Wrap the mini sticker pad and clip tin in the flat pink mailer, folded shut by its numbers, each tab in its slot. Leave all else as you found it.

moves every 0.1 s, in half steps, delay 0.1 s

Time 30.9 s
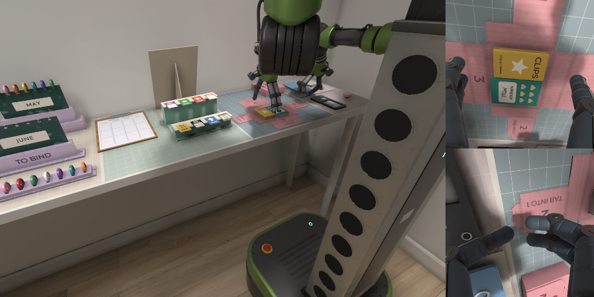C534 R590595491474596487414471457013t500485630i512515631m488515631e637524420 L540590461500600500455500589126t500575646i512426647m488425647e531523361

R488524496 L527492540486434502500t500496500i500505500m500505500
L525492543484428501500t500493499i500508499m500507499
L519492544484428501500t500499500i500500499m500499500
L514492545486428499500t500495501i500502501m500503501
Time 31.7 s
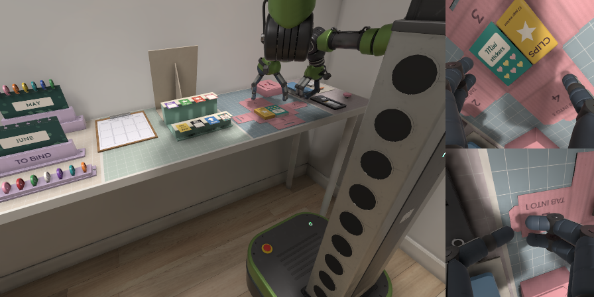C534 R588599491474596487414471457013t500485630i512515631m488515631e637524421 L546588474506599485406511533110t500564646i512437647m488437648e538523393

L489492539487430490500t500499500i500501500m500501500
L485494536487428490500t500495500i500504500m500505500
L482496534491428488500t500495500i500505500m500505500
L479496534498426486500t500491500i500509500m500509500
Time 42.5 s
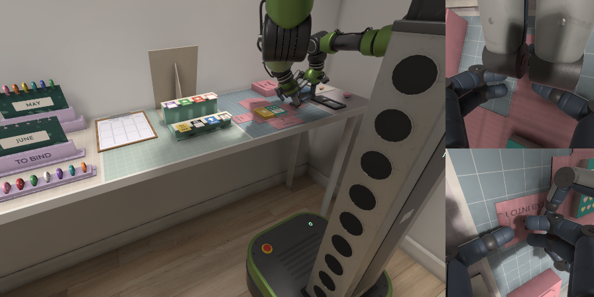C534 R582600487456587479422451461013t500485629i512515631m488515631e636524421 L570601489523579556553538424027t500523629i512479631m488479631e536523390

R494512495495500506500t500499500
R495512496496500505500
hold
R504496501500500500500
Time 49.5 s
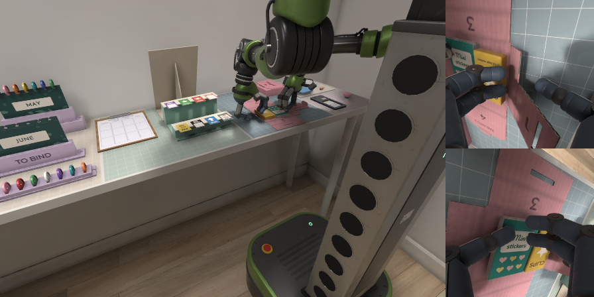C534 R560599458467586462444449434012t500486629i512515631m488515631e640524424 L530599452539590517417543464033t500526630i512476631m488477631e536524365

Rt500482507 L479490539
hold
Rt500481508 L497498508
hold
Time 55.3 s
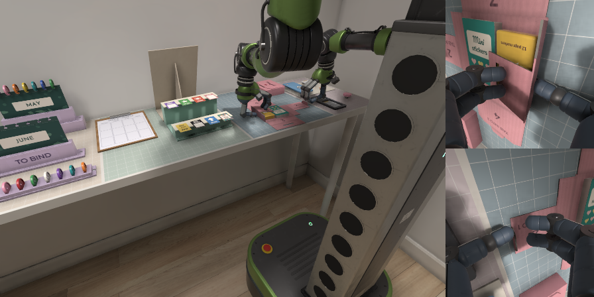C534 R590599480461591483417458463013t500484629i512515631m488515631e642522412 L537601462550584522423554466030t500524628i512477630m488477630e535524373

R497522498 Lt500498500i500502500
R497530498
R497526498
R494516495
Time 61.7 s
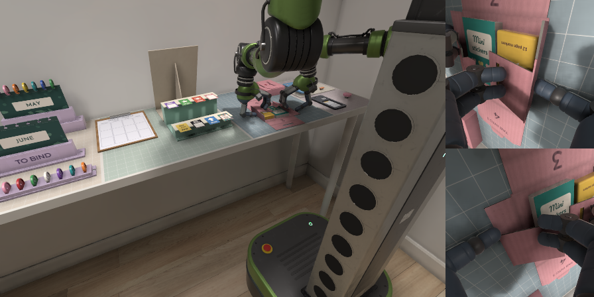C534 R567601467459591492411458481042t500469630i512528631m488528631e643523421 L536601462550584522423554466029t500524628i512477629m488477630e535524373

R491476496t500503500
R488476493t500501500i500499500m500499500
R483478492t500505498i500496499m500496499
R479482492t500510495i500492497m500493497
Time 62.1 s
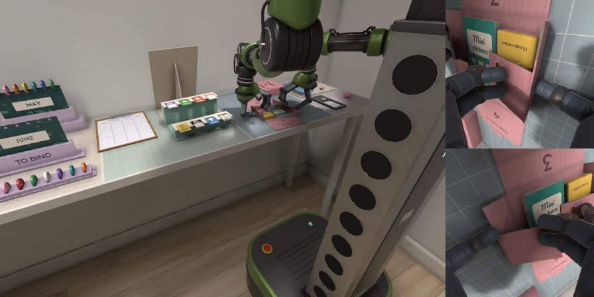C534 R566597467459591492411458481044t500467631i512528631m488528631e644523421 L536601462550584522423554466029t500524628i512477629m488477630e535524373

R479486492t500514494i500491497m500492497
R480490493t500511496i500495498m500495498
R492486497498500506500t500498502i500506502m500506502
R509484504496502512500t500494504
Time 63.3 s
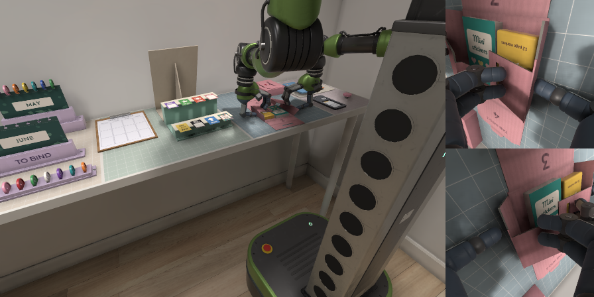C534 R568599467444582488420443483040t500470630i512527630m488528630e647522415 L536601462550584522423554466029t500524628i512477629m488477630e535524373

R480482493504500481500 L503500500501500498500
R488482493503500482500 L501496498501500496500
Rt500501500 L501492498502500494500m500503499
R497492498502500494500 L500488497502500494500i500502500
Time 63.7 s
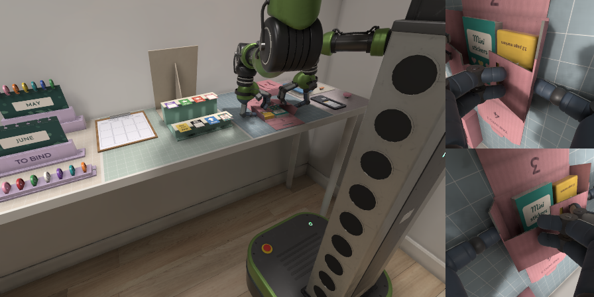C534 R564597466452587490415451482040t500470630i512527631m488528630e645523420 L536601462550584522424555466029t500524629i512478629m488477630e535524373

L500488497t500498500
R501498498 Lt500497499m500501500
L501496498
Rt500502499 Lt500497499i500501500m500501501
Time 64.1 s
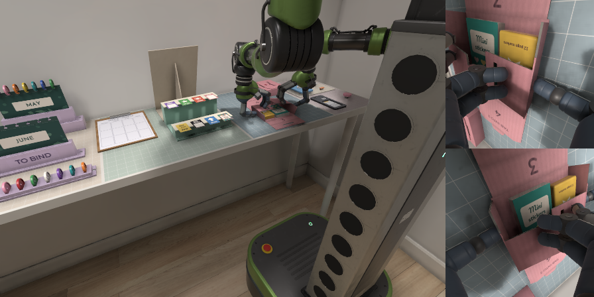C534 R564596466454588491413453482040t500470630i512527631m488528630e645523421 L536599462552582523425557467027t500523629i512479629m488480629e535524372

Lt500497499
Li500501500
Li500502500m500502499
hold
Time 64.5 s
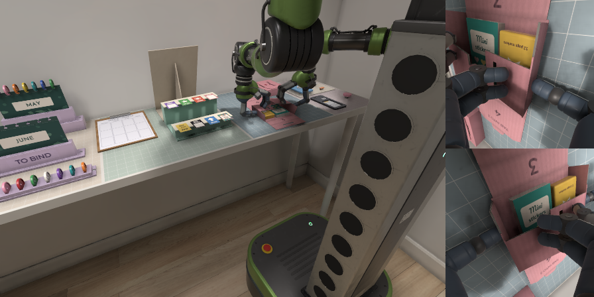C534 R564596466454588491413453482039t500471629i512527631m488528630e645523421 L536599462553582523425557467024t500521628i512480629m488480630e535524372

R501500496t500501500
L502498497t500497499m500501500
hold
hold
Li500501500m500501500
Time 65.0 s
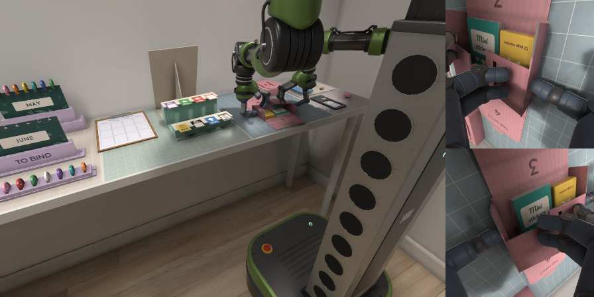C534 R564596466454588491413453482039t500471629i512527631m488528630e645523421 L536599462553582523425557467022t500520628i512481629m488481629e535524372

Lt500498500
Li500501500
R500500497500502500500 L503498500500502500500t500499500
R500502497500504500500 L504498501500504500500i500500501m500500501
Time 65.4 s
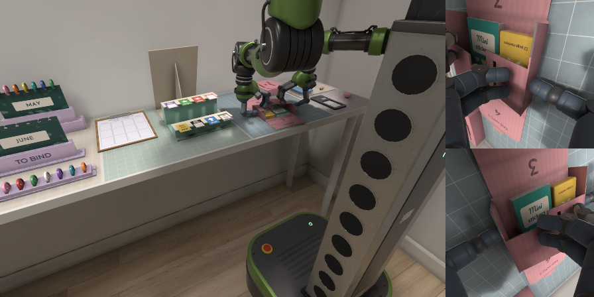C534 R564596466454588491413453482039t500471629i512527631m488528630e645523421 L536599462553582523425557467020t500519628i512482629m488482629e535524372

R500504497498504499500 L504496501500506500500
R497506498501504496500 Li500501500m500501500
R495506496502502494500 Lt500498500
R492506497502500491500 L500498500t500498499
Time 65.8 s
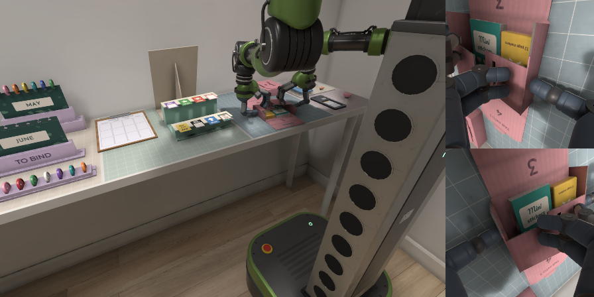C534 R564597466455589492413454484039t500471629i512527631m488528630e644523421 L537599462553582521424557469020t500519628i512482630m488482630e535524373

R492504497502500491500 Li500502500m500502500
R492504497503500490500 L498498499t500497499
R495504496503500490500 L500498497
R495504496502500491500 L500498497
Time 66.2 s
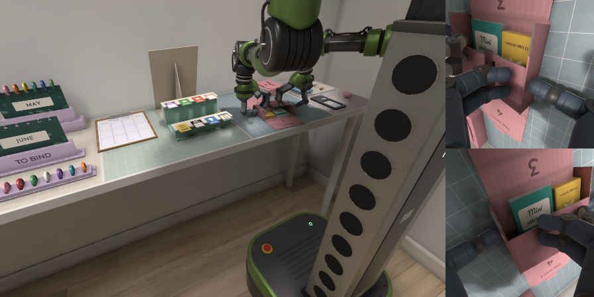C534 R563598465459591493410459484039t500471629i512527631m488528630e642523423 L537599462553582521424557469018t500518628i512483630m488483630e535524373

R495502496500500493500 L500498497i500501500m500501500
Lt500498500
Rt500500501 Li500501500m500501500
Rm500500501 Lm500501500
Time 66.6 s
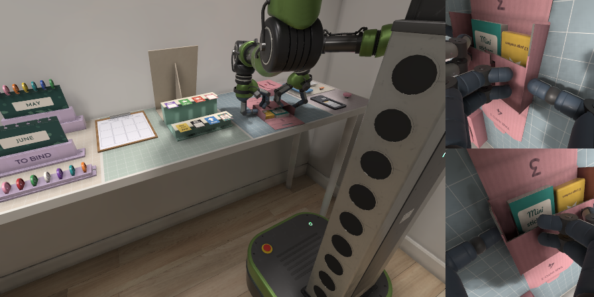C534 R562598465464593493408463484039t500471629i512527631m488528630e640524425 L536599462553582521424557469016t500517628i512484630m488484630e535524373

Li500501500m500502500
Lt500497499i500502500
hold
Lt500498500i500501500m500501500
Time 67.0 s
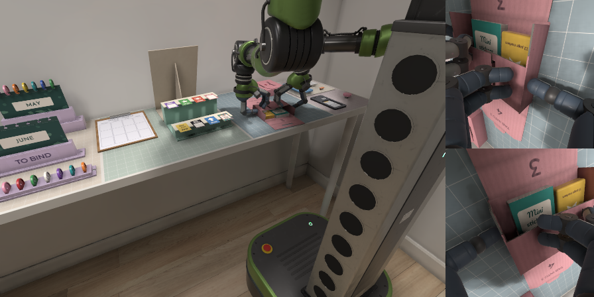C534 R562598465464593493408463484040t500471630i512527631m488528631e640524425 L536598462553582521424557469015t500517629i512485630m488485630e535524373

Rt500501499
Lt500499500
R502498491 L506498492i500499500m500499500
R500496483 L510496483
R505496474500498500500 L514494471500496500500
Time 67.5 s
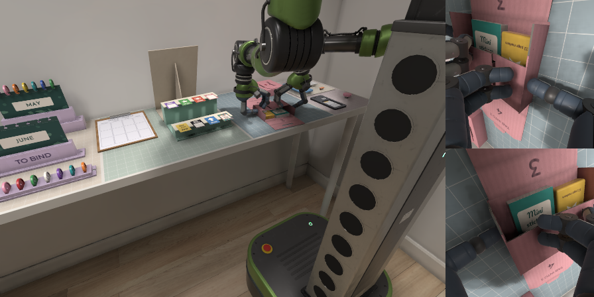C534 R562598465464593493408463484040t500471630i512527631m488528631e640524425 L536598462553582521424557469015t500517629i512485630m488485630e535524372

R509496467500494500500 L517496460500494500500t500501500
R511498468500492500500 L517498460500492500500
R509498474500492500500t500503499 L514498468500492500500i500499500
R510494487 L504492478t500499500
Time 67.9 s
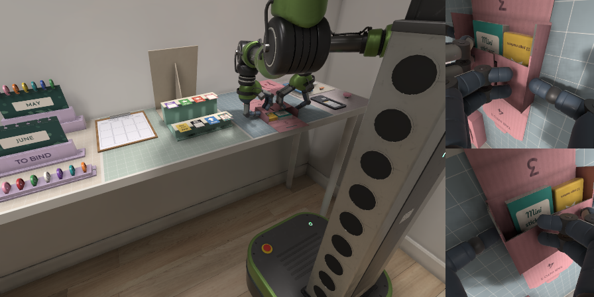C534 R563598460464593492409464481041t500470630i512527631m488528631e643523424 L539598456552582523425557466018t500519630i512484630m488484630e536524366

R511484496500496500500 L496486485t500499500i500498500m500498500
R512466504500484500500t500503500 L489466492
R513448510500470500500t500501500m500499499 L486448495
R506452519502460501500i500499500 L486450499502500504500
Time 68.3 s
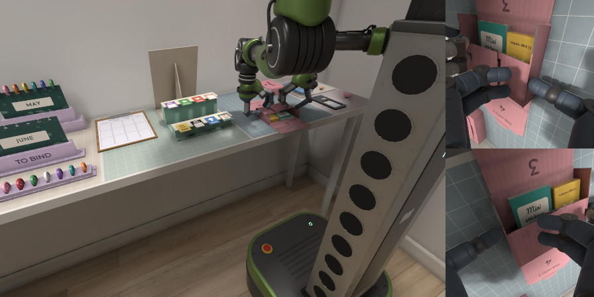C534 R565594459465593490410464475038t500473629i512527631m488528631e645523423 L538594454552582524426557465019t500519629i512482630m488483630e537523363

R498466526499454502500t500501500i500498500m500498499 L487466500502502507500
R484482538499452502500t500502500 L486482502502502511500
R475488551499452502500i500498500m500498500 L485490506502504511500
R465492561502452501500t500503499i500498499 L484494511502504511500
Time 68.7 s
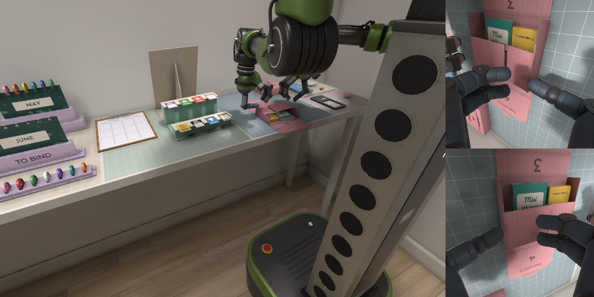C534 R564589464468593480420462453035t500474629i512526630m488526630e643523423 L535589454549584524423554466019t500519629i512482630m488482630e537523362

R460494567502452501500t500502500i500498500m500498500 L486496512502502511500
R459496569499452502500 L488498513500502513500
R457496568499454502500t500505498i500496499m500496499 L491498516500502513500
R458498563499454502500t500500501i500500501m500500501 L492500517503504510500
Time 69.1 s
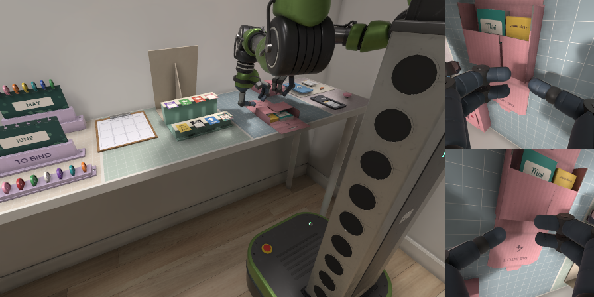C534 R557588475474592471437461433031t500476629i512524630m488525630e633524428 L533588456543587524419549468019t500519629i512482630m488482630e536523363

R458500556502454501500t500504498i500497499m500497499 L494500521504504508500
R455502551500452500500t500500502i500498501m500498501 L496500522505504506500
R450502547500452500500t500502500i500498500m500498500 L498500526505504506500
R444504545499452502500t500501502i500498501 L499502529506504505500
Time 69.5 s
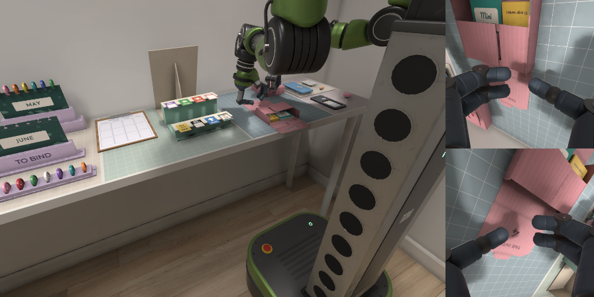C534 R550588485483592465458461418026t500479628i512521630m488522630e622524437 L532588460540588525416546471019t500519629i512482630m488482630e536524366

R442506541499452502500t500502499i500498499m500498499 L499502532506504505500
R443510540499454502500t500506497i500495498m500495498 L501500533506504505500
R445510537499454502500t500501500i500499500m500498500 L505502534508504506500
R453512533499454502500t500503499i500498500m500498500 L512506534510506507500
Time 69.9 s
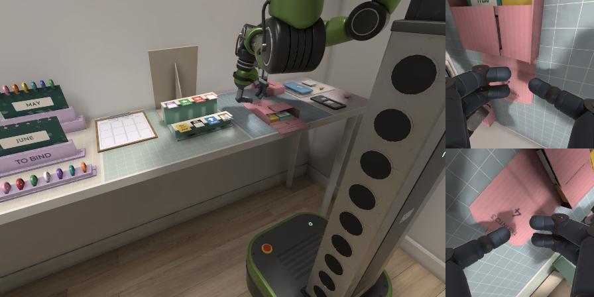C534 R540590492493591460483459410019t500482628i512518629m488519629e611521445 L531589466538589527414544474019t500519629i512482630m488482630e535524369

R460514530499452502500t500500502i500499501m500499501 L521512538511508508500
R470520527499452502500t500501500i500499500m500499500 L532520541511510508500
R477526525499452502500t500505498i500496499m500496499 L543528547514510508500
R482532521500454500500t500500501i500500501m500499501 L547532547514510508500
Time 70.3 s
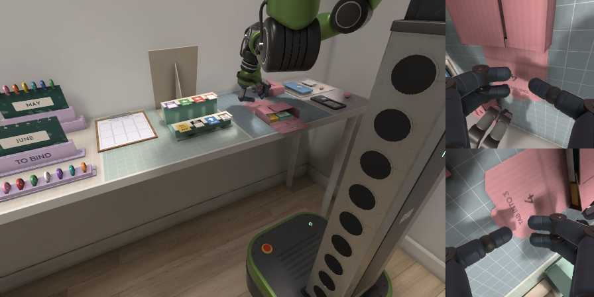C534 R534593497505591458509458410018t500483628i512517630m488518630e601517453 L535591472535589531411542481019t500519629i512482630m488482630e535524372

R486536519500456500500t500504498i500497499m500497499 L547534547514510508500
R492528511502468501500t500499502i500499501m500499501 L541532543511508506500
R498514506502482501500t500502499i500498499m500498499 L534530538
Rt500498502i500500501m500499501 L524520525
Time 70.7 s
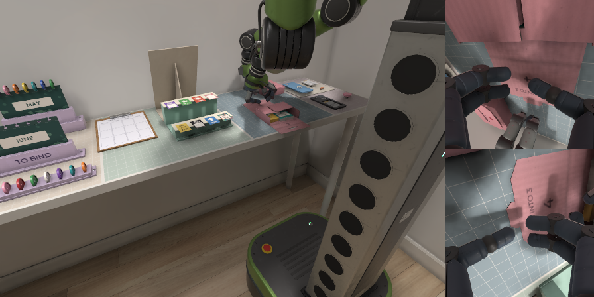C534 R532598501514591460529457414013t500485628i512515630m488516630e594512458 L542597481533588535409539489019t500519629i512482630m488482630e534524378

hold
Ri500500501 L505502504
hold
hold
hold
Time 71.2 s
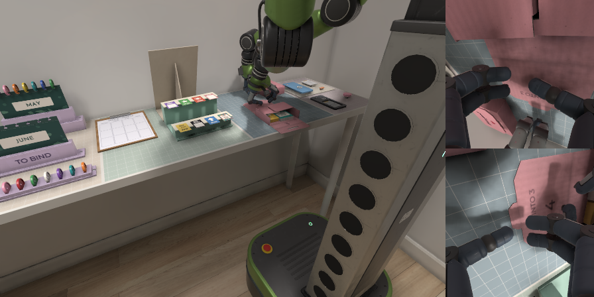C534 R532599501515591461531458415014t500484629i512515631m488515631e594512458 L544599483533587536409539490019t500519629i512482630m488482630e535524381

R502514497500502500500 L501514498500502500500
R505528496500504500500 L501528496
R506528495 L501528496500504500500
R504518495 L500518497
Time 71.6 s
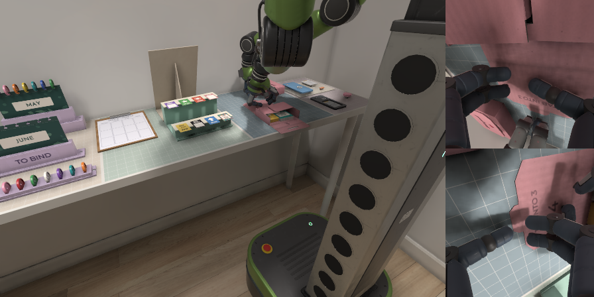C534 R532602500514591460530458414014t500484629i512515631m488515631e593512458 L544602483534587535408539490018t500517629i512482630m488482630e535524382

R507508488 Lt500503501
R511504478 Lt500504503
R511502478 Lt500506504
hold
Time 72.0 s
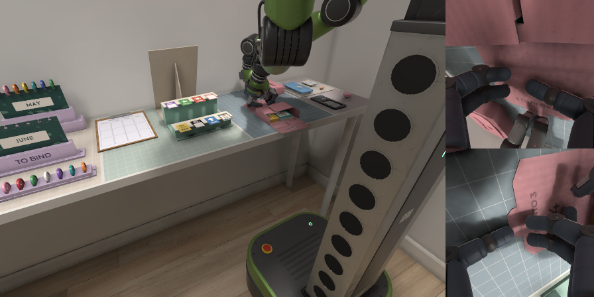C534 R533603499514591461529458414013t500484629i512515631m488515631e594512458 L544603483534587535408539492016t500515626i512482630m488482630e535524382

R508502489 Lt500508505
R507500490t500502501 Lt500508506
Lt500509506
R506498492 Lt500510507
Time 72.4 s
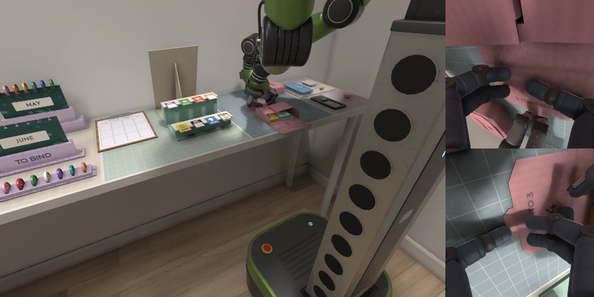C534 R533602498514591461530459414016t500482630i512515631m488515631e595513456 L544603483534587535408539491016t500515626i512482630m488482630e535524382

R506498492t500504500 Lt500511507
R506496492t500505499 Lt500512507
R508496493t500506498 Lt500512507
R508494493t500507497 Lt500513507
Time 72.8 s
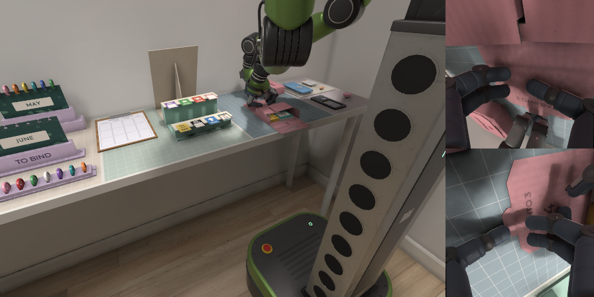C534 R533601498514591461530459414017t500480632i512515631m488515631e596514456 L544602483534587535408539491017t500516627i512482630m488482630e535524382

Rt500508497 L502510497500500500500t500513508
Rt500508496 Lt500514508
Rt500509496 Lt500515508
Rt500509495 L502512497t500515508
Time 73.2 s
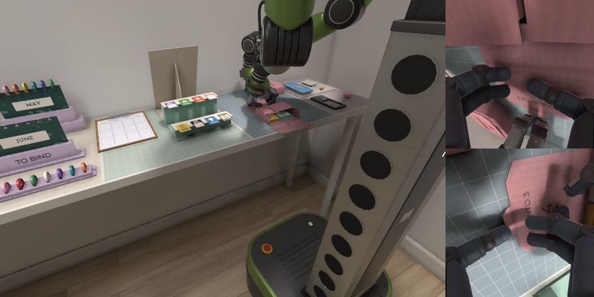C534 R533601498514591461530459414016t500482631i512515631m488515631e596514456 L544602483533587535408538491017t500516628i512482630m488482630e535524382

Lt500516508
R506504492t500506497
Lt500516508
Rt500498502 Lt500517507
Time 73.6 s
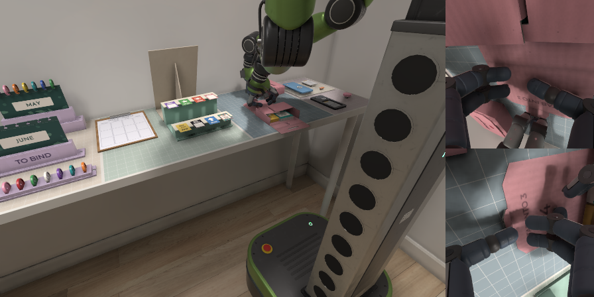C534 R534601497514591460529458414008t500490626i512515631m488515631e596514455 L544602483533587535408538491018t500517629i512482630m488482630e535524382

Rt500495503 Lt500517507
hold
R501498498t500496502 Lt500518507
R502496497
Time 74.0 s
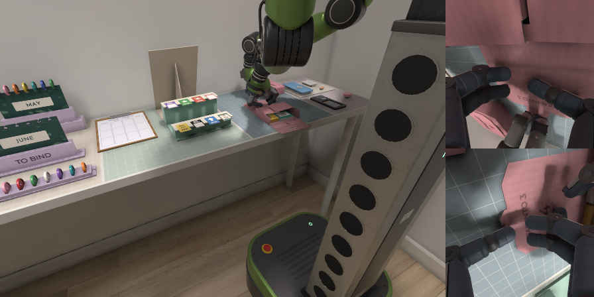C534 R534601497514591460529458414012t500486629i512515631m488515631e596514456 L544602483533588535408538491018t500518629i512482630m488482630e535524382

R505494494
R504494491
R504496491 Lt500518507
R504500491
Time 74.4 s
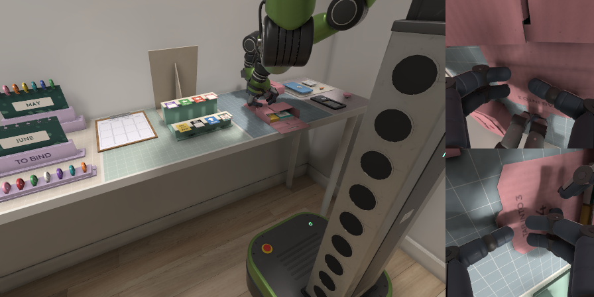C534 R534600496514591460529458414013t500485630i512515631m488515631e597515455 L544602483533588535408538491019t500518629i512482630m488482630e535524382

R503500492 Lt500519507
hold
hold
hold
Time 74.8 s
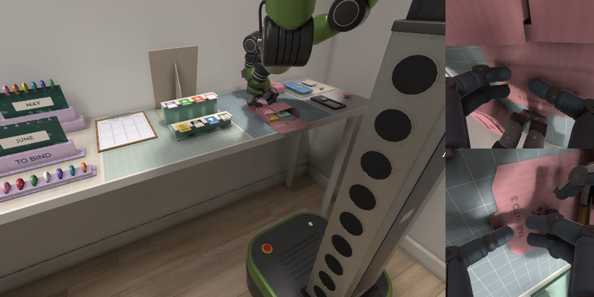C534 R535600495514591460529458414013t500485630i512515631m488515631e598515454 L544602483533588535408538491019t500518629i512482630m488482630e535524382

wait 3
R499500502 Lt500519507
hold
hold
R500500503 Lt500520507
hold
hold
Lt500520507
R496500509 Lt500520507
R488500526502500501500 Lt500520508
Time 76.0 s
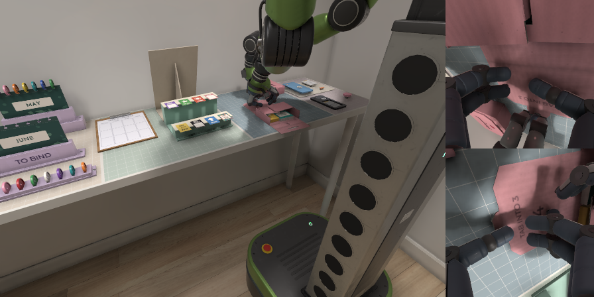C534 R535600495514591460529458414013t500485630i512515631m488515631e598515454 L544602483533588535408538491020t500519629i512482630m488482630e535524382

R485508534506500502500
R489518529511500506500
R497522510512500504500
R504516495
